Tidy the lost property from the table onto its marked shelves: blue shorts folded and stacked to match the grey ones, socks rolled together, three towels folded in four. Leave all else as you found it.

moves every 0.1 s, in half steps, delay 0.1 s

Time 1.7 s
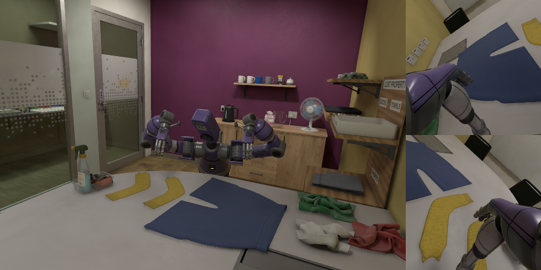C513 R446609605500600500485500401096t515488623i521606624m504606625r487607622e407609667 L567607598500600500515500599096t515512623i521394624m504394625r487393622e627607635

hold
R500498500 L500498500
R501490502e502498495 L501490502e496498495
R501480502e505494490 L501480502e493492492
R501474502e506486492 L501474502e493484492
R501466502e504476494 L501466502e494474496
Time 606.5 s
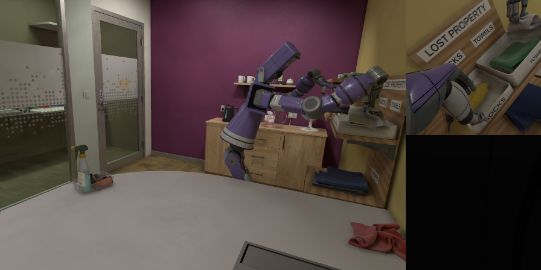C513 R713531566521596516541476588001t523543623i518562626m504556624r487552622e641530557 L719526670513598487430518569047t515484624i521422625m504422625r488422621e679534746

R520518546494496502500
R522518545494496502500
R523516547494498502500
R521518548495498504500
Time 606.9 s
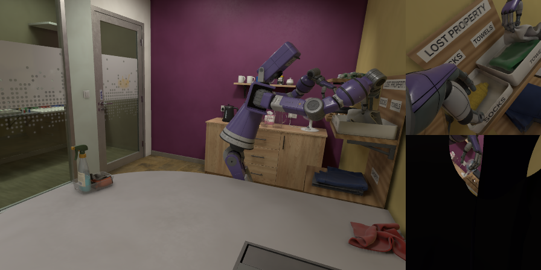C513 R718534575519597512539481590001t523543623i518562626m504555624r487552622e644533561 L718526670513598487430518569047t515484624i521422625m504422625r488422621e679534746

R519518546493498505500
R517516543491500503500
R518516545491500503500
R518516545492500503500e514498516
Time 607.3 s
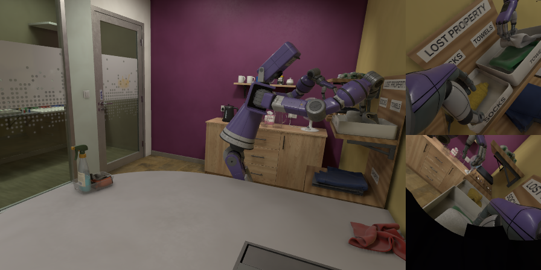C513 R722538585516598507539487591001t523542623i518561626m504555624r487552622e648534565 L719526670513598487430518569047t515484624i521422625m504422625r488422621e679534746

R517514541492500503500
R511508524
R503504509498500501500
hold
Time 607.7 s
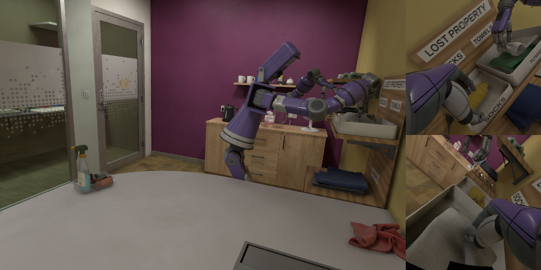C513 R725541592514599502539493592001t523542623i518561626m504555624r487552622e651534568 L719526670513598487430518569047t515484624i521422625m504422625r488422621e679534746

hold
hold
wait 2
R499498498
hold
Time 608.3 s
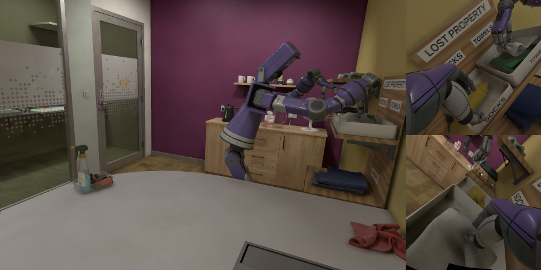C513 R725541593514599502539493592001t523542623i518561626m504555624r487552622e651534568 L719526670513598487430518569047t515484624i521422625m504422625r488422621e679534746

hold
hold
R502506506494500502500
R504514511489500504500
R505516513487500507500
